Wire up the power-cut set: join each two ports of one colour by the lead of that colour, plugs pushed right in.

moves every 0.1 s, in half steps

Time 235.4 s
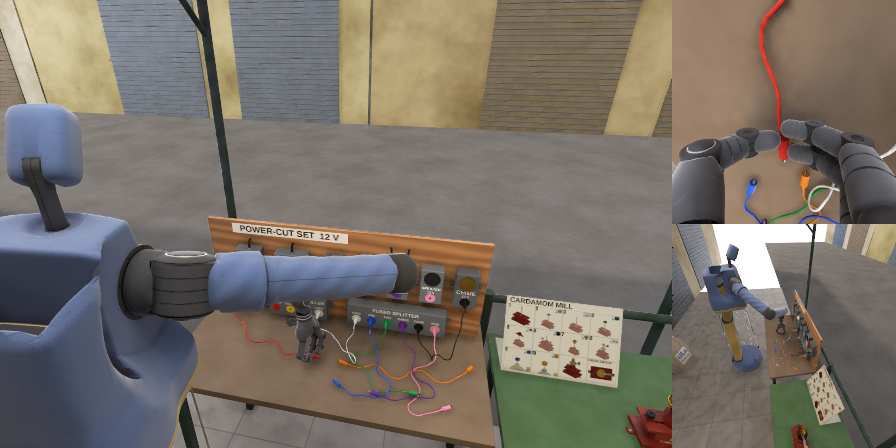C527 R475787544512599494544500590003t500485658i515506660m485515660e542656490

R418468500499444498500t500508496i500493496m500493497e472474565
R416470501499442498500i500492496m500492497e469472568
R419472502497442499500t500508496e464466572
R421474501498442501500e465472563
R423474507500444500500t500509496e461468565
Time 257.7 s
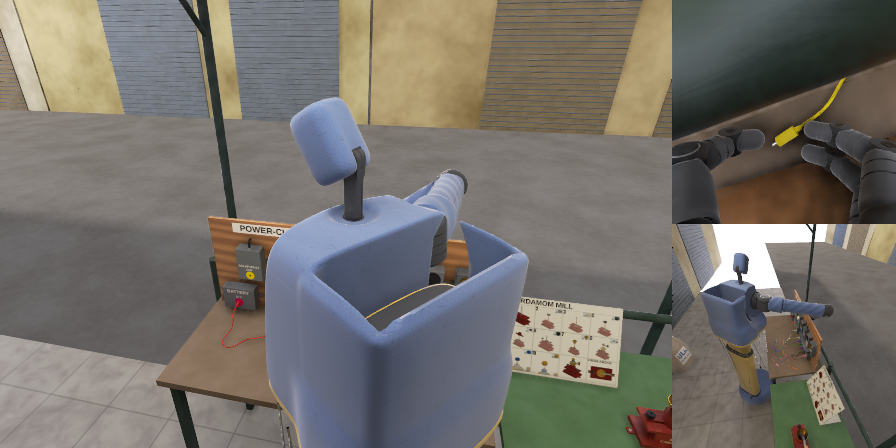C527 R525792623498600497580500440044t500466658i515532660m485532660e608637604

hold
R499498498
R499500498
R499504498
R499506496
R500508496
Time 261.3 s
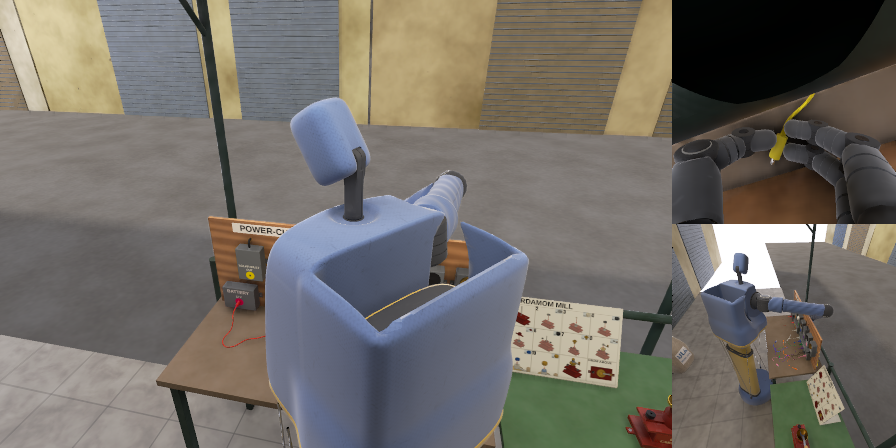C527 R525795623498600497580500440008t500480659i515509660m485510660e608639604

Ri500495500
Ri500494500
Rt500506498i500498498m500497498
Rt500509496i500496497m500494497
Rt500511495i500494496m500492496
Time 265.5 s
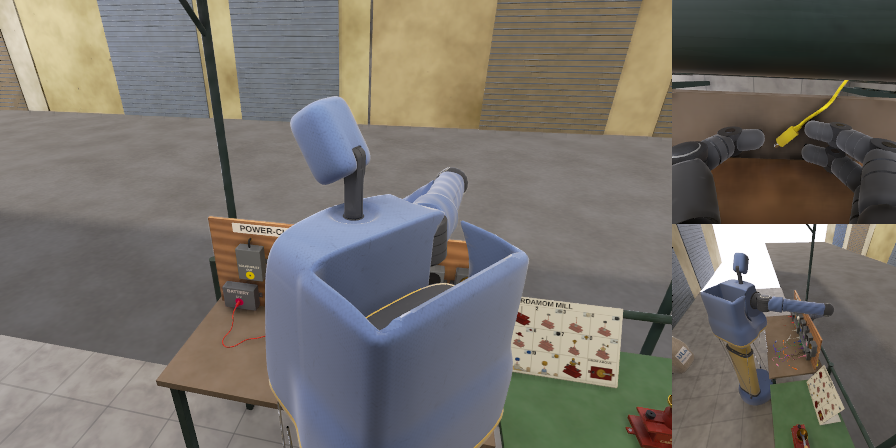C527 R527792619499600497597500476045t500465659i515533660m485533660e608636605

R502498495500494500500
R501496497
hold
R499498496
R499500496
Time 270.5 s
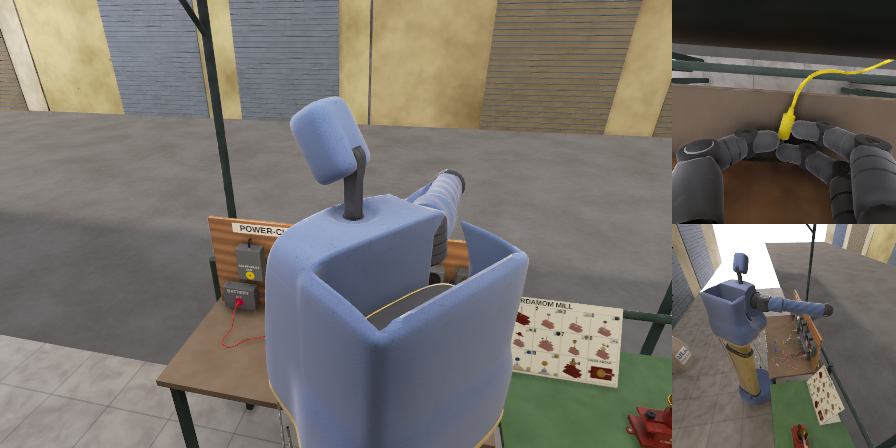C527 R525795618499600497597500477004t500483657i515517659m485502658e606638605

R499486498t500503499i500497499m500497499
R499474496i500497499
R499466496t500503500i500497499m500498500
R499460498i500498500m500500501
R500458506
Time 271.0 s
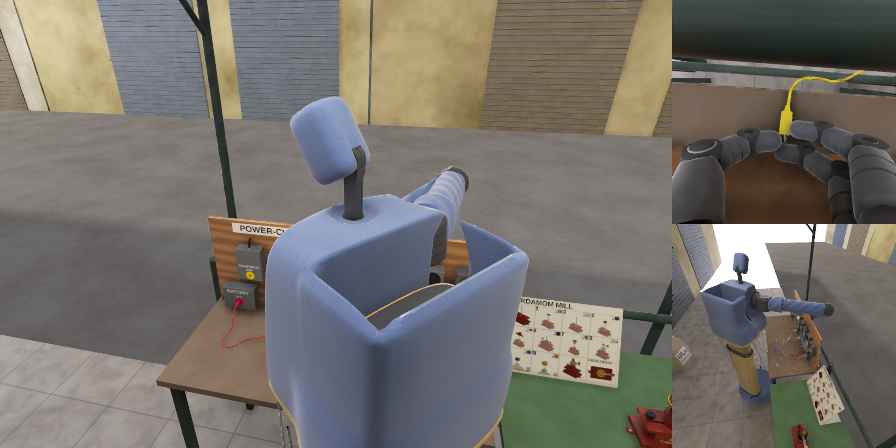C527 R525788619499600497597500477000t500486658i515515659m485500659e609635604

R503460514i500498500
R504464520t500503499i500497500
R504468520i500497499
R502480510499500498500i500496499
R501492502t500503498i500496498m500499499
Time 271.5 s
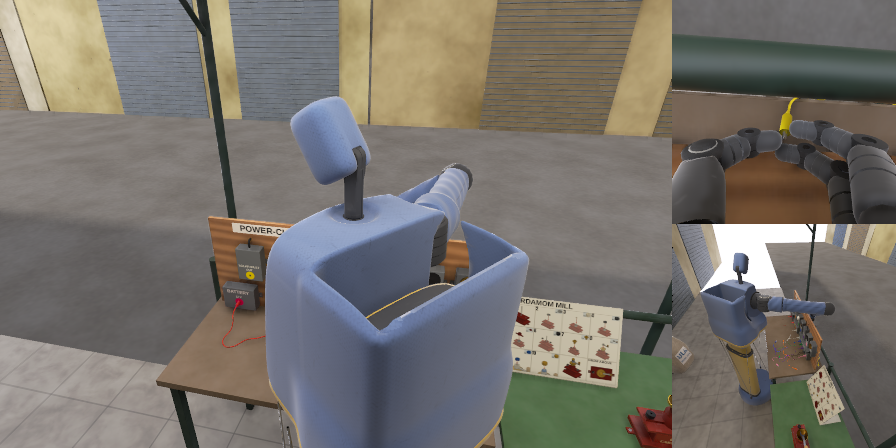C527 R526781623499600496597500477000t500486658i515515660m485500659e612631603

hold
Rt500504498
Ri500495498
R499498496m500498499
R497500497500502500500
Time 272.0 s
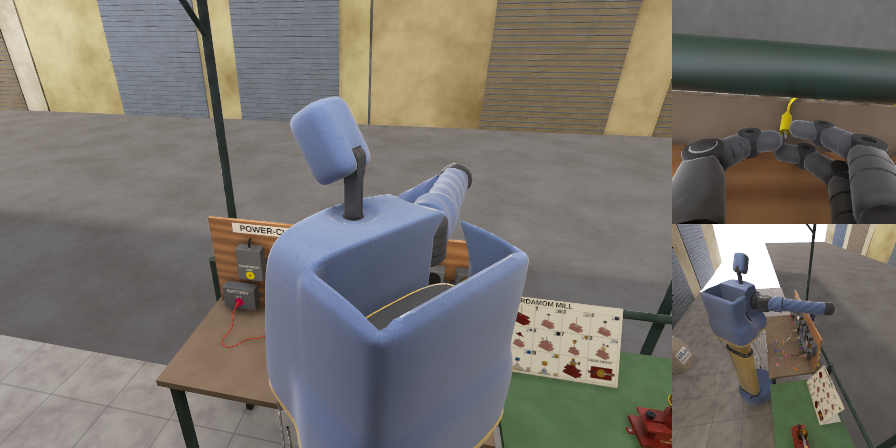C527 R526781623500600496597499477000t500486658i515515660m485500659e611632604

R494502496
R494504496498502501500t500505497
R493506494498502501500i500494497e487504505
R493506494500504500500e489504504
R493506494e491504504
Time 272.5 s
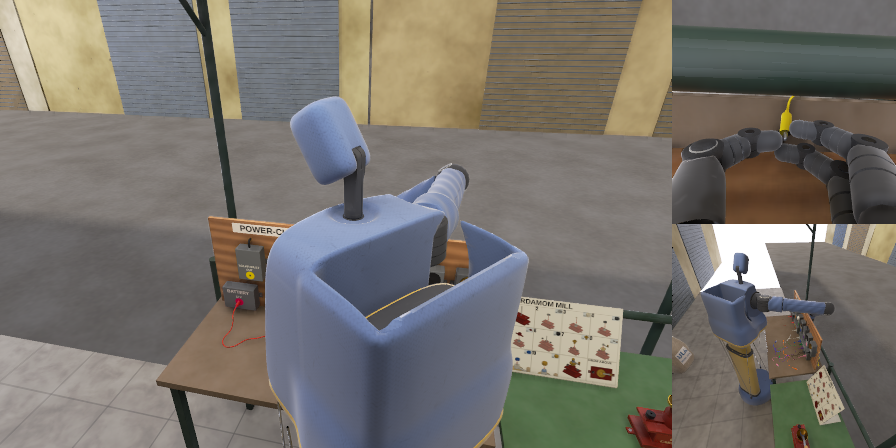C527 R525784623500600495597499475000t500486658i515516660m485500658e609632604

R493504494498502501500m500498499
R491504495498502501500
R492506497
R494506496501504502500i500493497
R494506496t500506497
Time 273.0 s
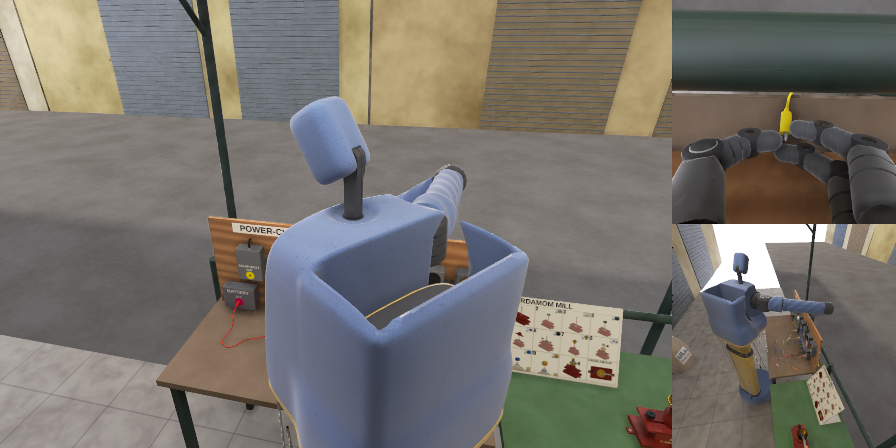C527 R523786622498600495596500472000t500486658i515515660m485500658e607633605

R494506496500502500500
R494506496498502501500i500493496m500497498
R494504496498504501500i500492496
R493504494
R493506494500502500500t500506496
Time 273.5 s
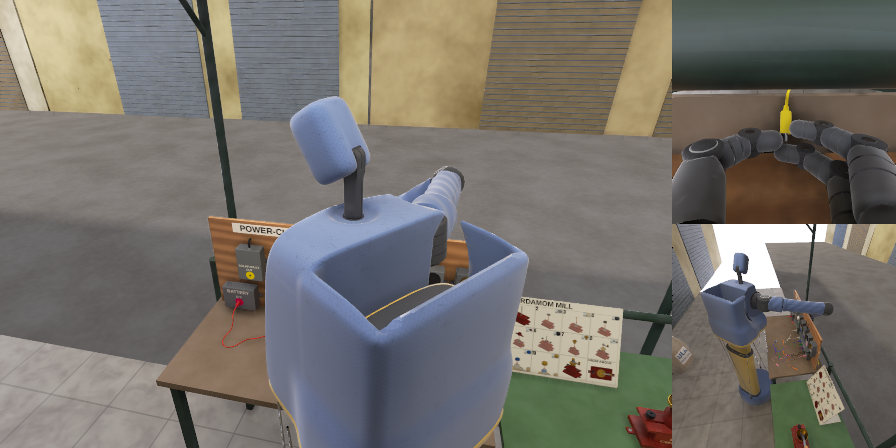C527 R521788621498600493595500470000t500487658i515516661m485499658e606635606

R495506493500504500500
R495506493t500507496m500497498
R494506496500502500500
R494506496498504501500
R494506496
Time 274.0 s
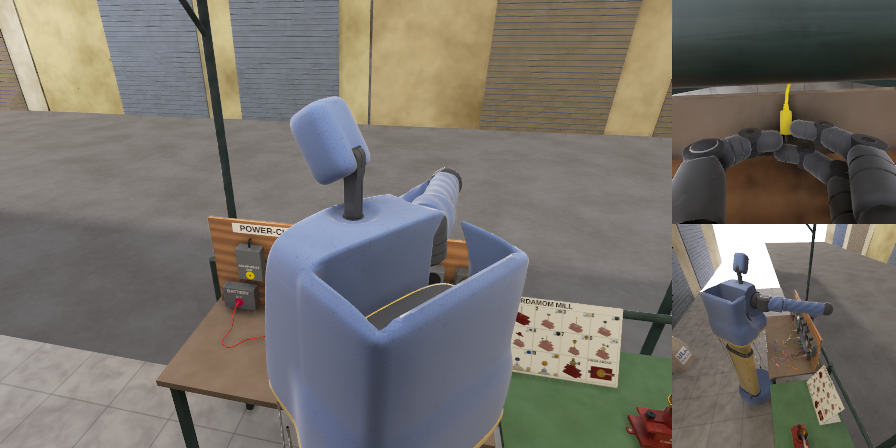C527 R520791621498600493594500467000t500487658i515516661m485499658e604637606

R496508495500502500500
R496506495500504500500
R496506495
R496506495500504500500
R497508493
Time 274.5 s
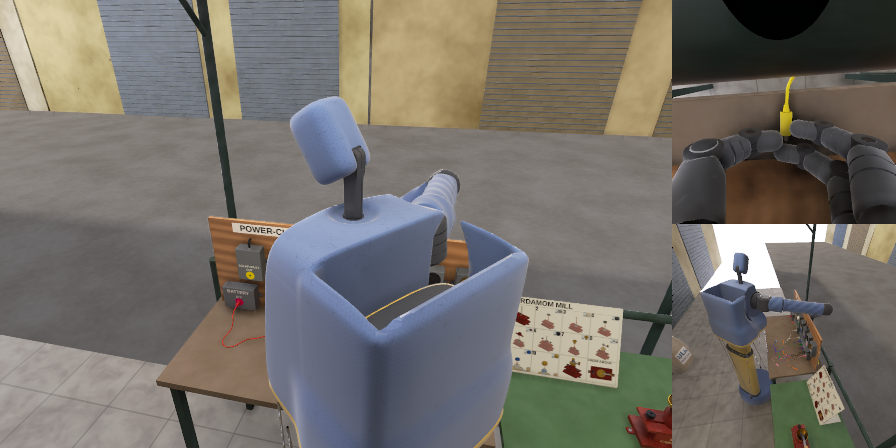C527 R519793620498600492593499464000t500487658i515516661m485499658e602638607

R497506493498502501500
R496504495498502501500
R497502497
R497502497
hold
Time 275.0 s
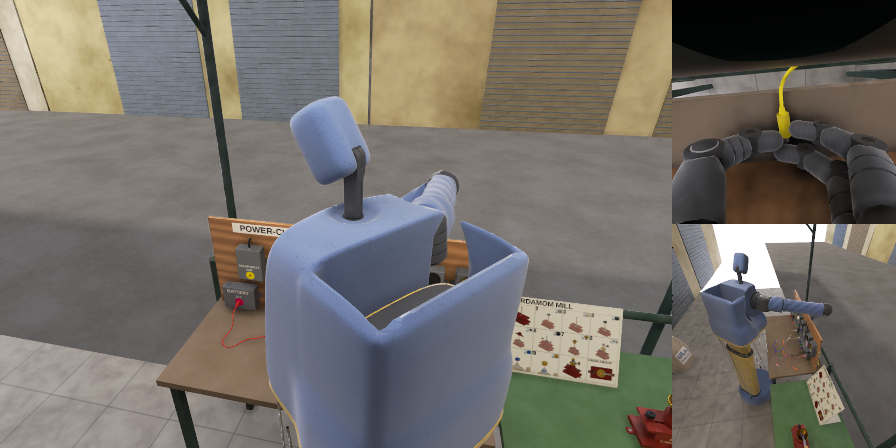C527 R518795620497600491593499463000t500487658i515515659m485499658e602639607

R499496498
hold
hold
hold
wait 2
Rt500504498i500495498m500498499
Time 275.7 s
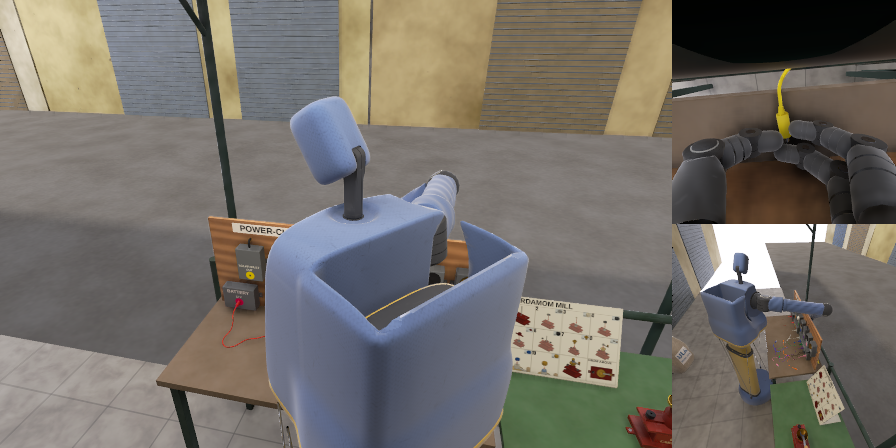C527 R518795620497600491593499463000t500487658i515514659m485499658e602639607

Rt500501500i500499500m500499500
Rt500499500i500501500m500501500
Rt500497500i500503500m500503500
Rt500496500i500504500m500504500
Rt500495500i500506500m500508500
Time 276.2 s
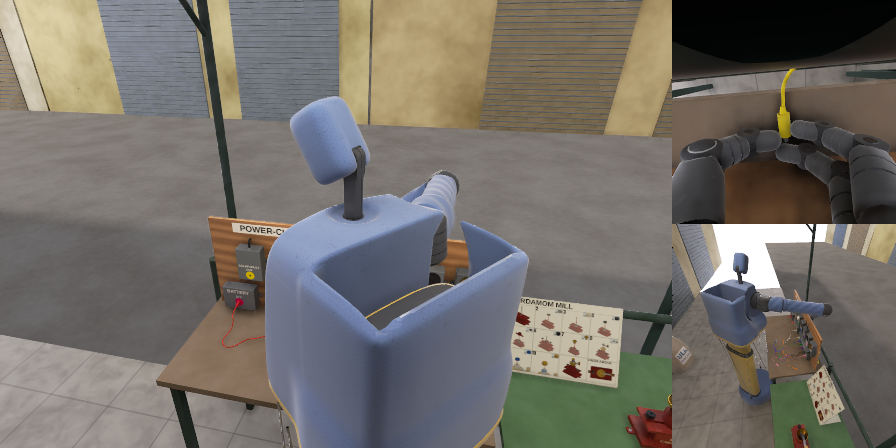C527 R518795620497600491593499463001t500485658i515516660m485501659e602639607

Rt500487502i500513500m500516500
Rm500517501
Rt500492501i500506501m500517502
Rt500498499i500499500
hold
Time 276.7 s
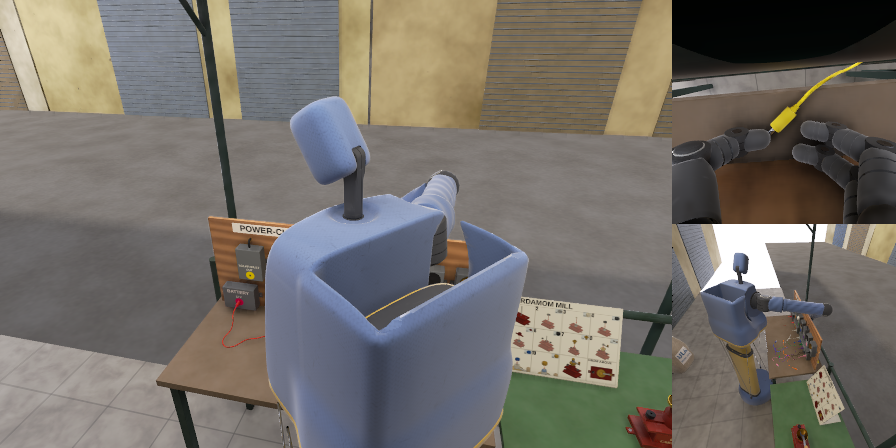C527 R518795620497600491593499463031t500472659i515528660m485523660e602639607

Rt500501499
Ri500499500
hold
hold
R499494498
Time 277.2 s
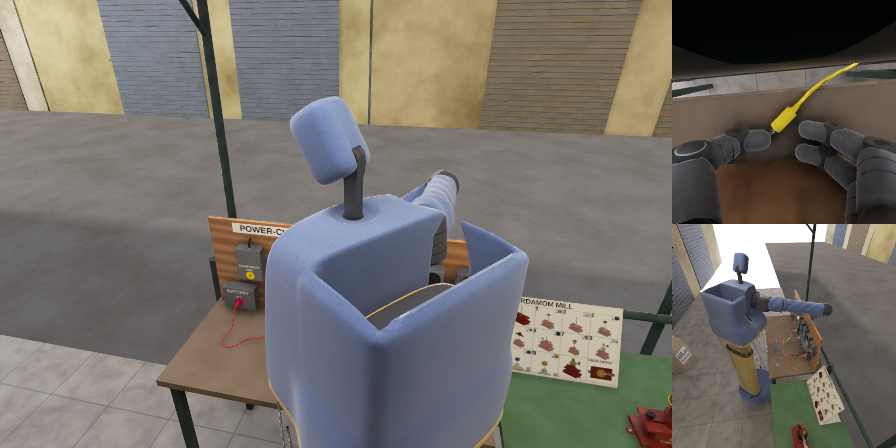C527 R518795620497600491593499463030t500473658i515526660m485525660e602639607

hold
R499494498
R500492496
R500488496
R499486498
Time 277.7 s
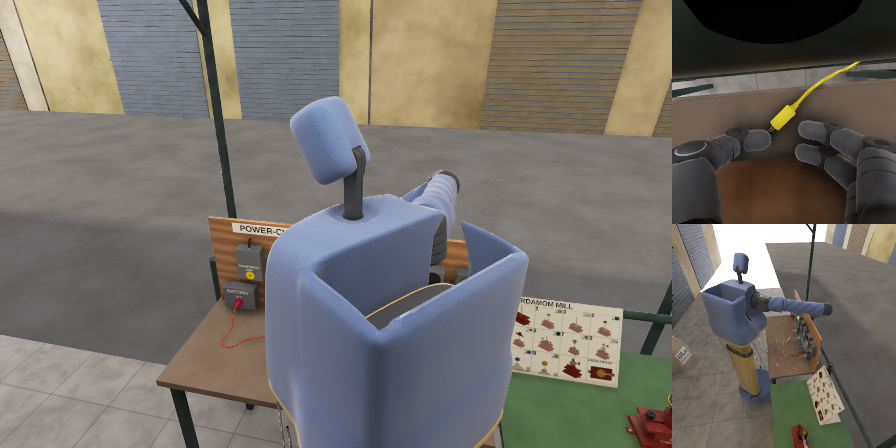C527 R518794620497600491593499463030t500473658i515526660m485525660e602639607

R499484498
R501484497
R501486497
R499490498
hold
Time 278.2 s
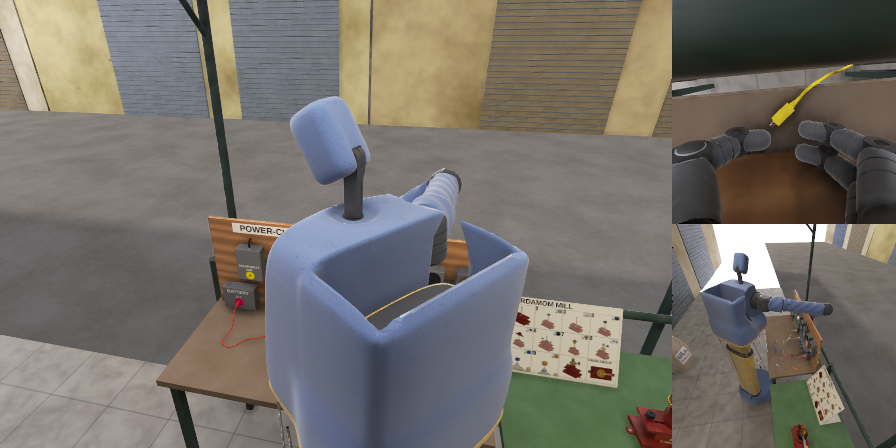C527 R518791620497600491593499463030t500473658i515526660m485525660e603637606

hold
hold
R503496503504506499500t500499500i500501500m500502499
R507496512507514497500t500497500i500502500m500503499
R508496520509522496500m500503500
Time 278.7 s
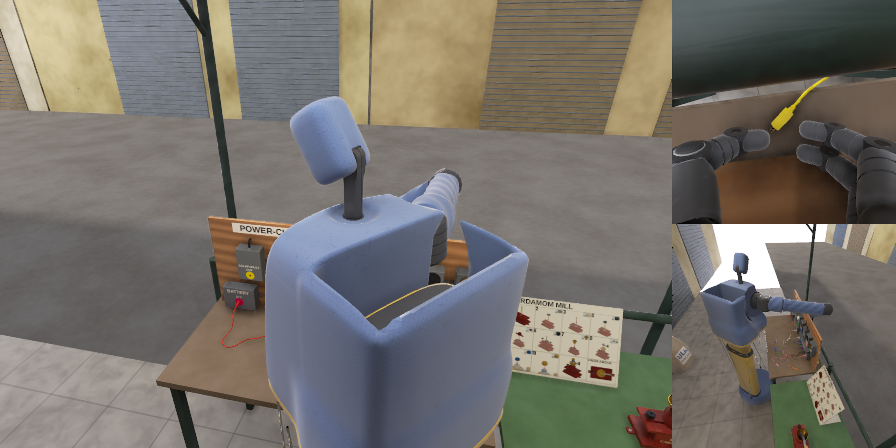C527 R519790621498600494591499459032t500472658i515527660m485526660e604637606

R510498524513528495500i500502500
R510498520514532492500
R507498512514532492500
R503498507512526493500
R500498504509518494500
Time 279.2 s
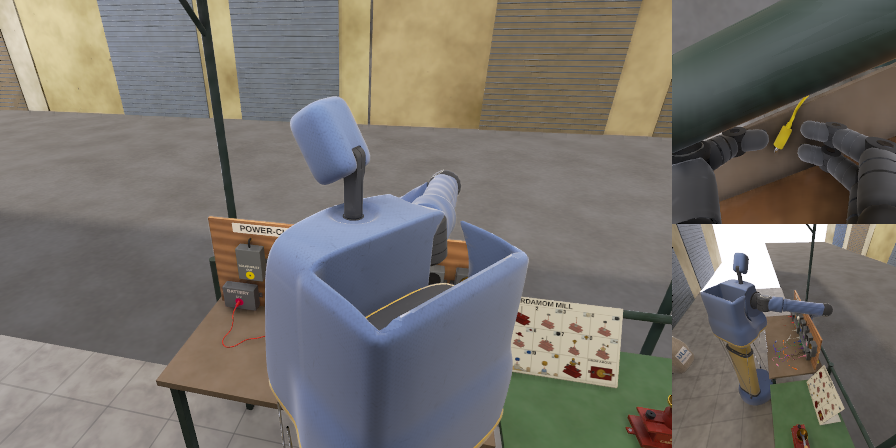C527 R521791627504600505576500435035t500470658i515528660m485528660e603639606

R498496501503510497500
hold
hold
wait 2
R500498496
R500500496502500499500
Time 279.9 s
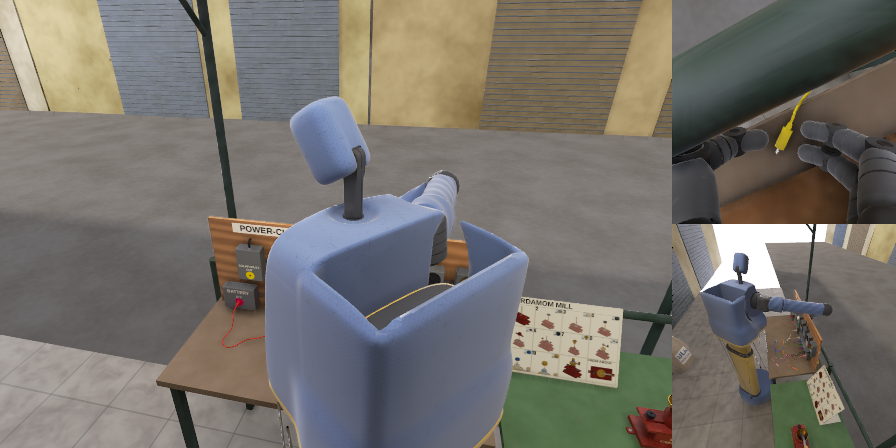C527 R521791627505600506574500432035t500470658i515529660m485528660e602639607

R500504496
R500506496
R501506497
R499506498
R499508496e494502502
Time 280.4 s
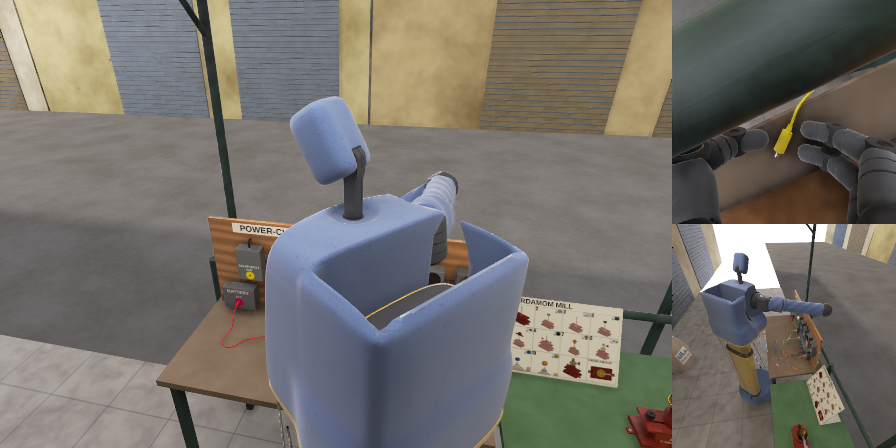C527 R521793627505600506574500432035t500470658i515529660m485528660e601640607

R499508496e493500503
R499506498
R501506497
R501506497
R499496498
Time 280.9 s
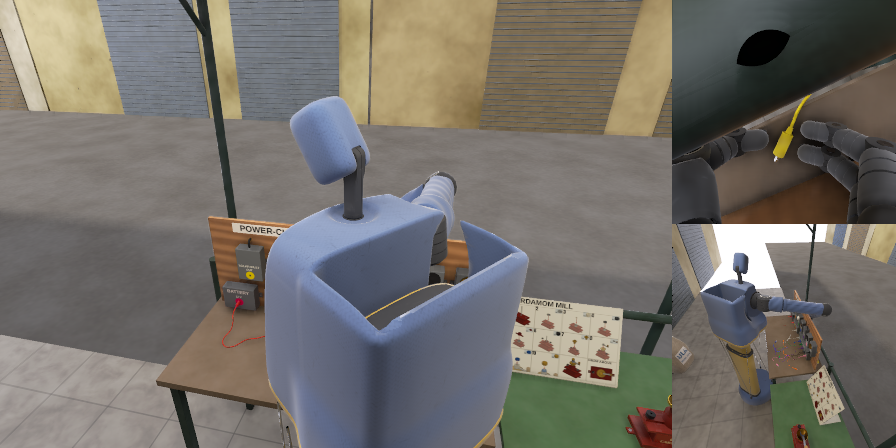C527 R521795627505600506574500432035t500470658i515529660m485528659e600641607

hold
Rm500501501
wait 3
R500496496t500504500i500496500m500496500
Rt500505500i500495500m500495500
Ri500495500m500495500
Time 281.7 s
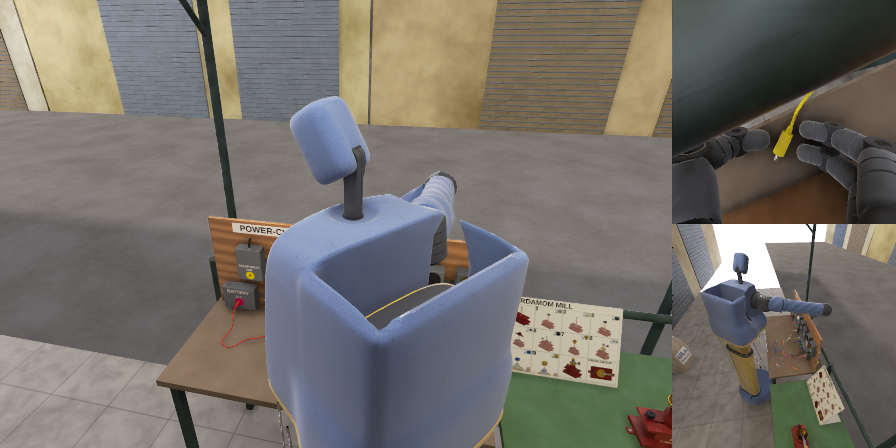C527 R521795627505600506574500432030t500473658i515526660m485526660e600641607

Rt500503500i500495500m500495500
Ri500495500m500495500
Rt500502500i500495500m500495500
Rt500503500i500495500m500495500
Rt500504500i500495500m500495500
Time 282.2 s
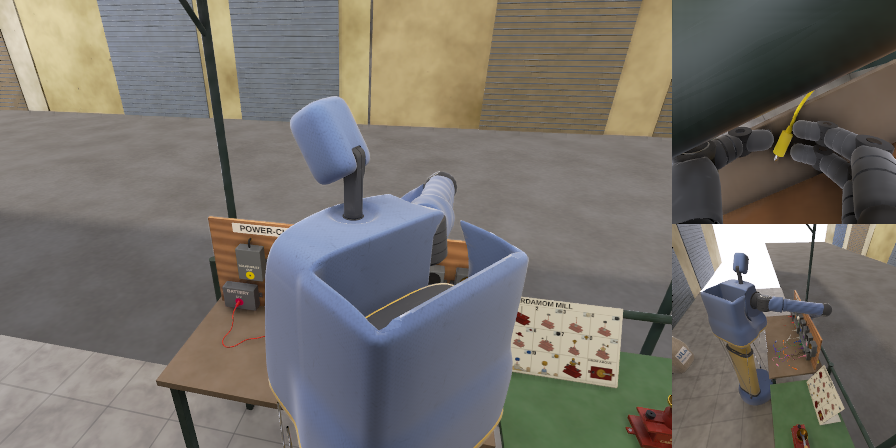C527 R521795627505600506574500432019t500477658i515519660m485518660e600641607

Rt500504500i500495500m500495500
Rt500504500i500495500m500495500
Rt500504500i500495500m500495500
Rt500504500i500495500m500495500
Rt500499500i500500499m500498500
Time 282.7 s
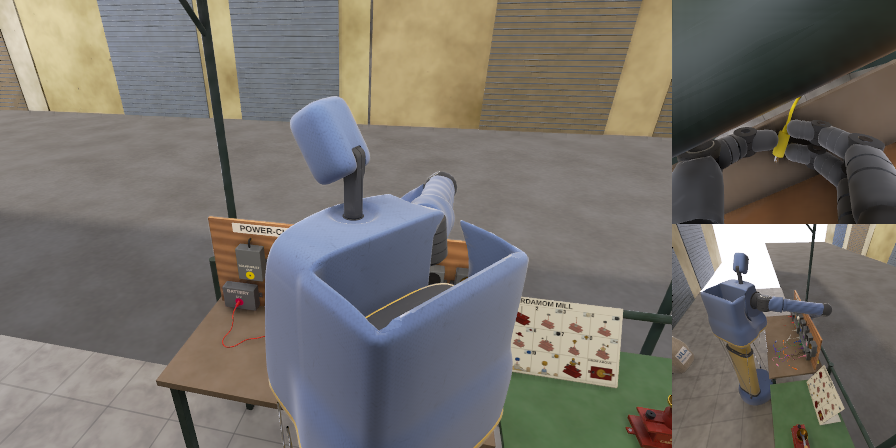C527 R521795627505600506574500432008t500482659i515512660m485512660e600641607

Rt500504498i500497498m500497498
Rt500508496i500494497m500494497
Rt500511494i500491496m500492495
Rm500492496
hold
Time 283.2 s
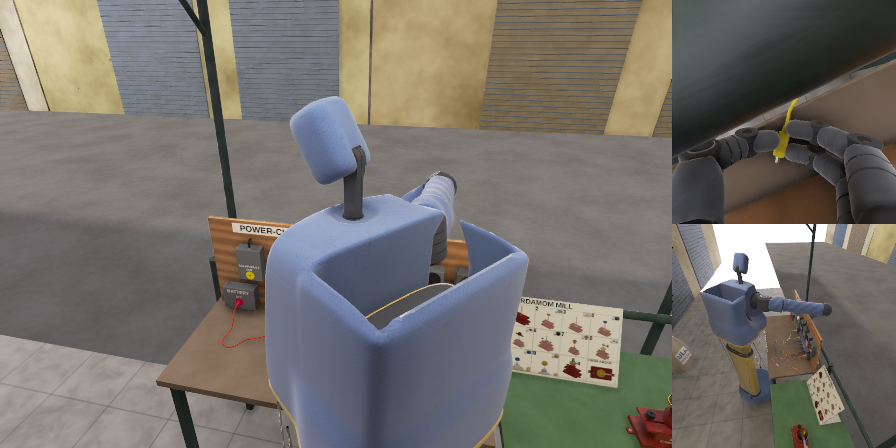C527 R521795627505600506574500432005t500484658i515511660m485511660e600641607

Rt500509496
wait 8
R499498498
hold
hold
hold
hold
R500484494
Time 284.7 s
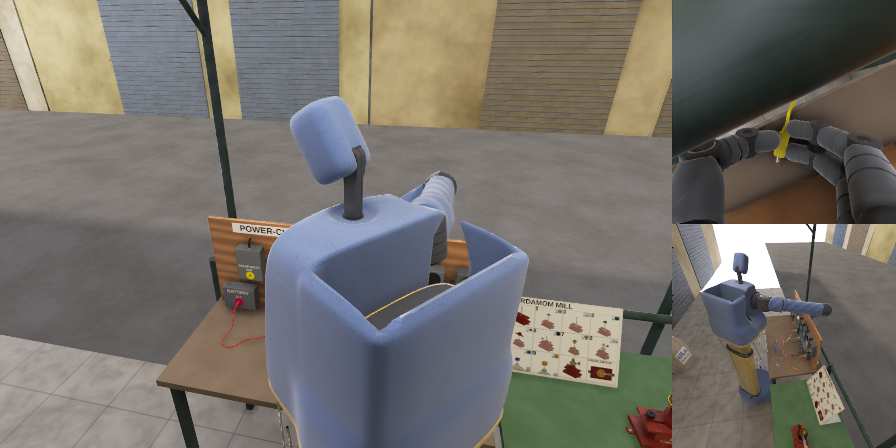C527 R521795627505600506574500432005t500484657i515511660m485512661e600641607

R499468492500498500500t500508496m500491494
R499456492500494500500
R498452490497486503500
R498456490491474506500
R499462492488464507500
